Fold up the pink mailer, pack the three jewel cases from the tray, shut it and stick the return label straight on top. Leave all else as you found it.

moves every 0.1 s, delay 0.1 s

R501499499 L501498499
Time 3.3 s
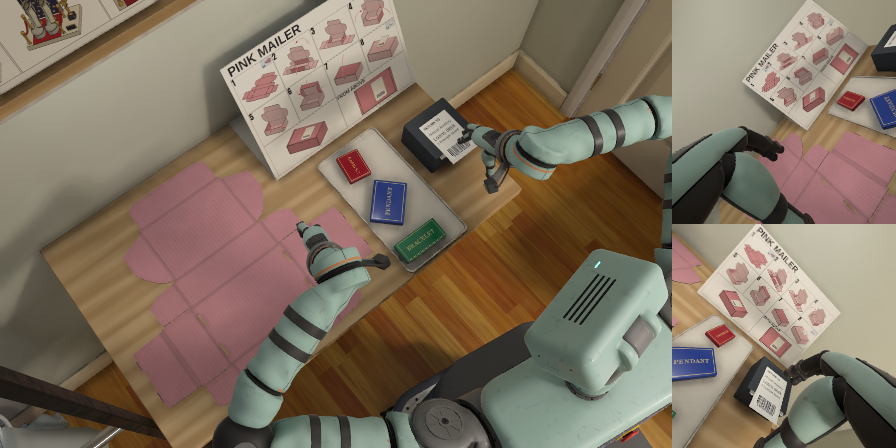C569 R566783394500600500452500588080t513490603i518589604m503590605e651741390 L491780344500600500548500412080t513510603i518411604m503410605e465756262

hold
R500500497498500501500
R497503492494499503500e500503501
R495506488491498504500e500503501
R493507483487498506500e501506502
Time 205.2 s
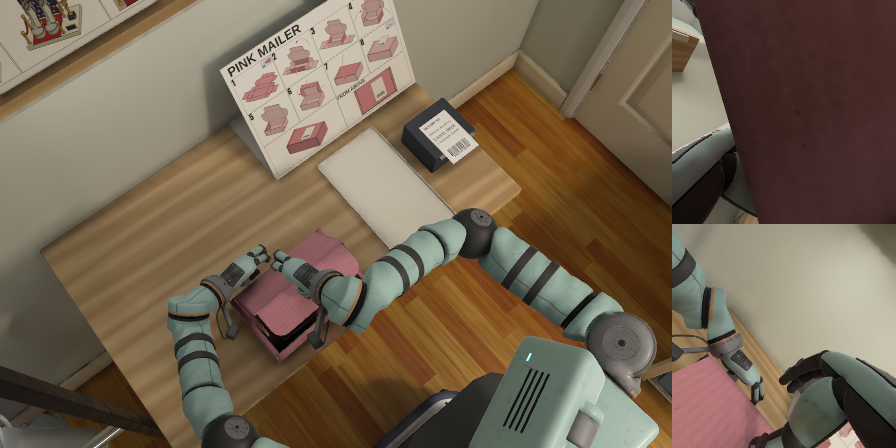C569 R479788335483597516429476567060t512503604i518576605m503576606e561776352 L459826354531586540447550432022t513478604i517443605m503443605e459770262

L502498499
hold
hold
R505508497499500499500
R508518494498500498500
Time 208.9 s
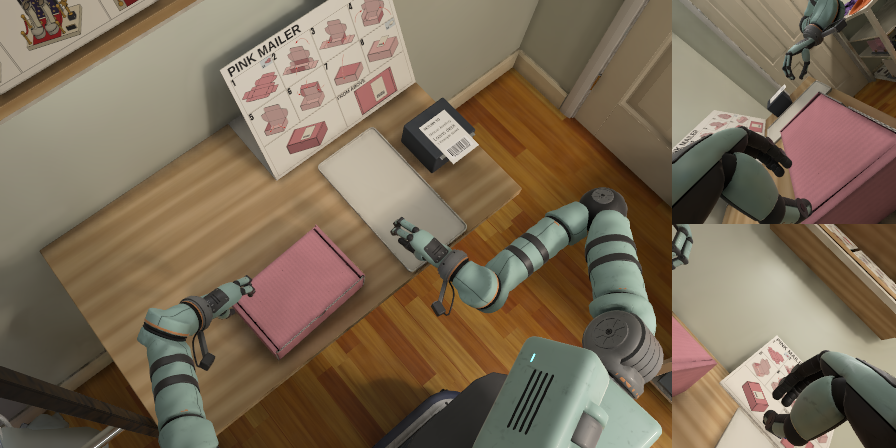C569 R533811366448568552452427548017t513525603i518554604m504556604e628795371 L452809330514598516434521428036t513485604i517436605m503436605e457744247

R540507533508504507500e545480491
R539507533507504506500e539480489
R539506533507504506500e533480489
R539506533507504506500
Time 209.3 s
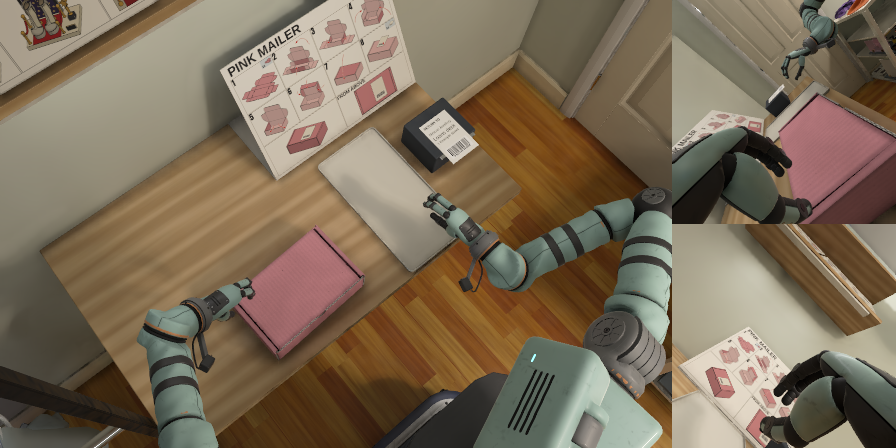C569 R550814382445556562462417541023t512521604i518557605m503557605e649786367 L452809329514598515434521428036t513485604i517436605m503436605e457743247

R538507533506504506500
R537507534506504505500 L500498499
R534507536506503505500
R527509540e503495498
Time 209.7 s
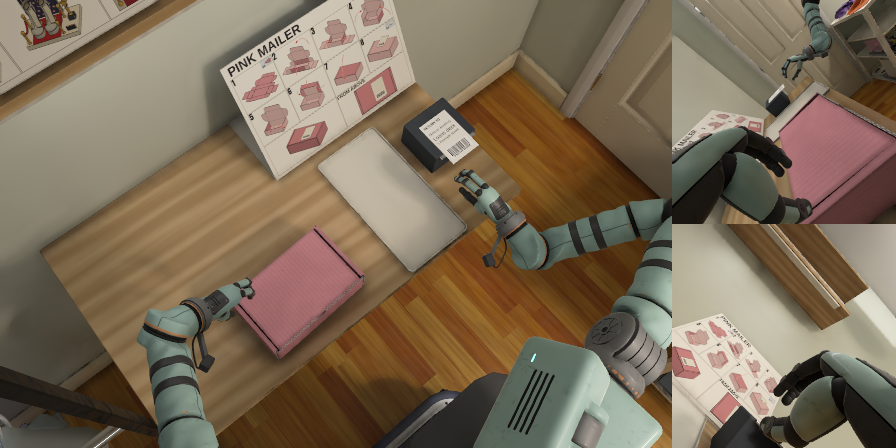C569 R567817398444545569471411535023t512521604i518557605m503557605e660779362 L452809329514598515434521428036t513485604i517436605m503436605e457743247

R520510541501502501500
R511505525
R503500507
hold
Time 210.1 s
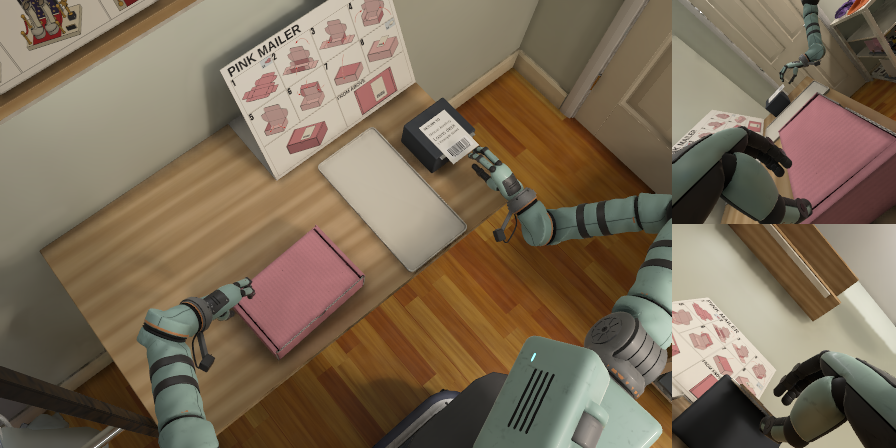C569 R574821412444543571474409533023t512521604i518557605m503557605e661777361 L452809329514598515434521428036t513485604i517436605m503436605e457743247

hold
R500498498
hold
R500498498
R499498498
